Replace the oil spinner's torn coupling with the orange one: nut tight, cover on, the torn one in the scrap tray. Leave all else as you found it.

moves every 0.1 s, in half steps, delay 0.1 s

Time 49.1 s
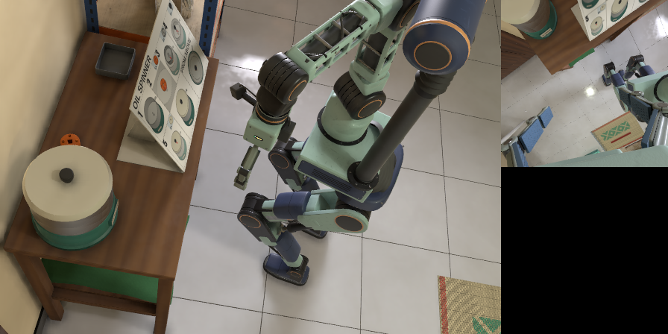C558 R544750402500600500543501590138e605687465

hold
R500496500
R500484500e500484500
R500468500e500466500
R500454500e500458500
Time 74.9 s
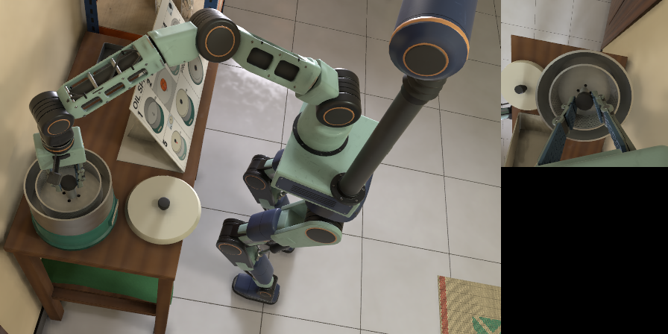C558 R440798406499600500408499460036e515707448

R501496502499396498500
R501496502500418500500
R501496502500444500500
R501496502500472500500
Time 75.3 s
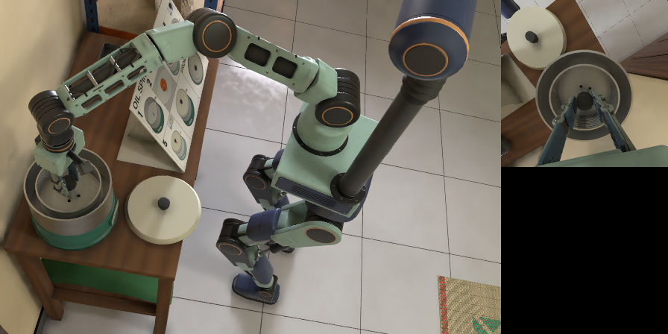C558 R440798406500600500462500407036e514710452

hold
hold
R500500500500500500500
hold
hold
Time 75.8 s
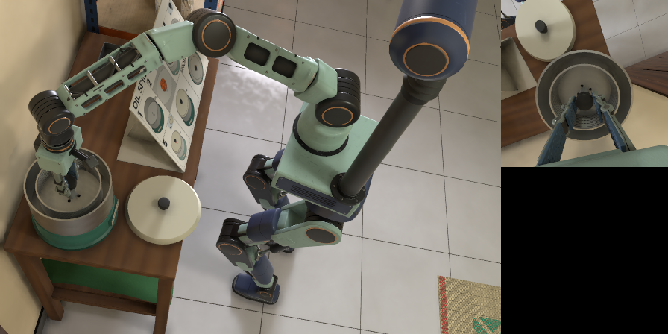C558 R440798406500600500475500403036e513710452

hold
R501500502500502500511
hold
R500500500500500500500
hold
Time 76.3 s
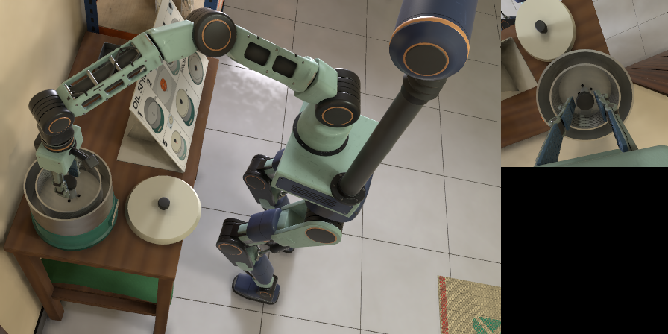C558 R440798406500600500474500403047e513710452

R501500497500504500500
R500498500500528500500
R500498500500558500500
R500498500500586500500
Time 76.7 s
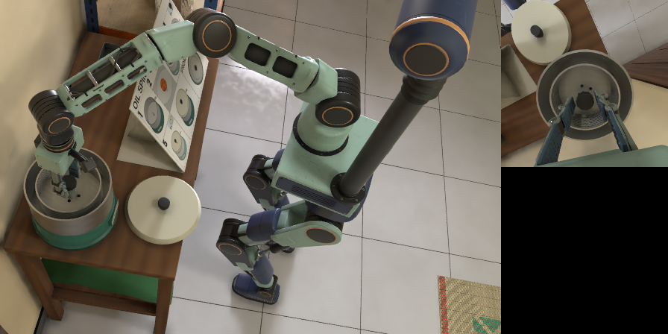C558 R440798406500600500460500408047e514710451

R500500500500604500500
R500500500500610500500
R500500500500612500500
R500500500500614500500
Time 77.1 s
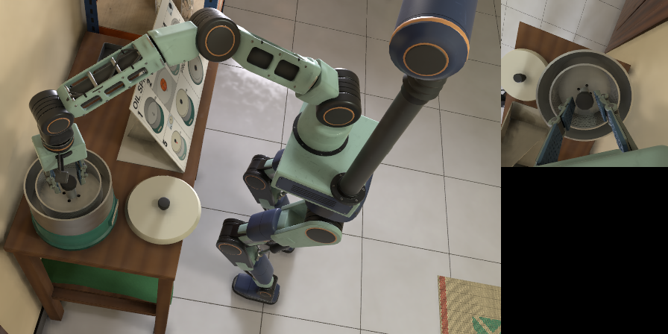C558 R440798406500600500407499464047e515707448

R500500500502612499500
R500500500502612499500
R500500500500612500500
R500500500500612500500e506494487
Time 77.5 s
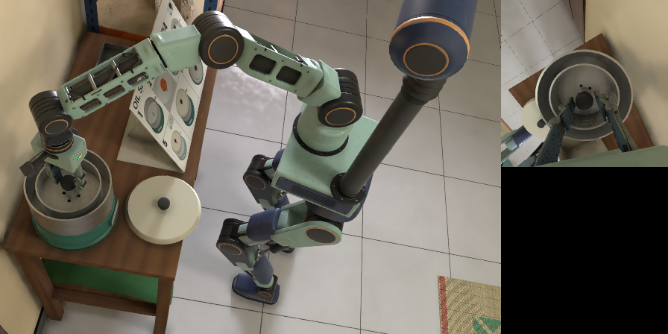C558 R440798406500600500412500547047e516705443

R500500500500612500500
R500502500500612500500
R500500500500610500500
R500500500500612500500
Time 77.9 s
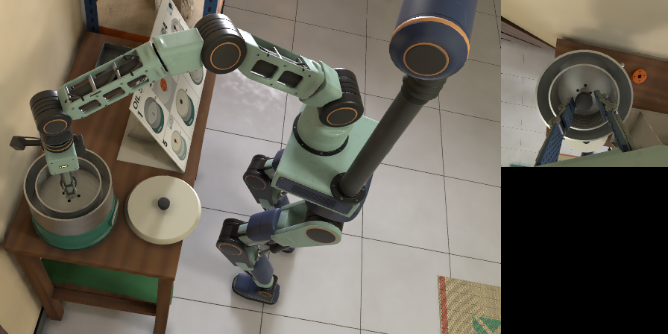C558 R440798406500600500478500598047e518704439

R500500500501612502500
R500500500503612501500
R500500500502612499500
R499500498500612500500
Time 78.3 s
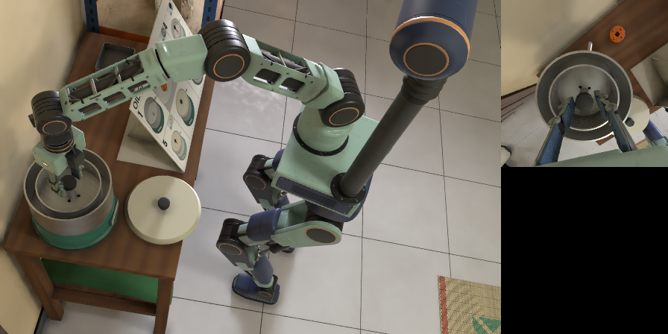C558 R440798406500600500560500580047e519702433

R500500500500612500500
R500500500501612502500
R500502500501612502500
R500500500500612500500
